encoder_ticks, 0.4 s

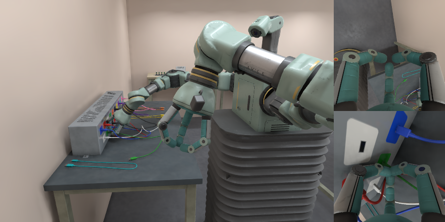R joints 92 31 -106 80 -141 66 54, 718 -216 50, 62 -7 -78, -77 11 -62, 0, tips 0 -3 132, 7 5 132, -6 6 132. L joints 132 73 -101 119 -129 124 21, 420 410 268, 35 13 -93, 87 32 38, 12, tips 0 14 132, 12 -7 132, -12 -7 133. Torso joints 278. Base. Camera 459 828 487, -4 -95 -30, -100 4 -2
3093,2402,837,2954,446,2798,2658,0,0,-3,132,7,5,132,-6,6,132,3545,2879,895,3404,580,3456,2287,12,0,14,132,12,-7,132,-12,-7,133,278,0,0,2048

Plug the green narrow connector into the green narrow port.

3093,2405,835,2967,428,2805,2676,19,0,12,117,-18,-10,107,18,-10,107,3548,2882,896,3408,580,3459,2287,13,0,14,133,12,-7,133,-12,-7,133,278,0,0,2048
